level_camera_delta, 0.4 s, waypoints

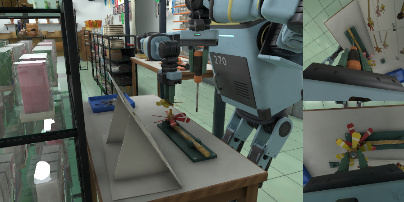R 71 301 1030, 0 100 -1, 50 -1 -87, 25. L 147 135 799, 0 100 -2, -91 0 40, 29. Base. Camera 432, -1 29 96, 100 2 0

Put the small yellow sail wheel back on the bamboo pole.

R503512486500476500475 L500500500500500500471 B500500500
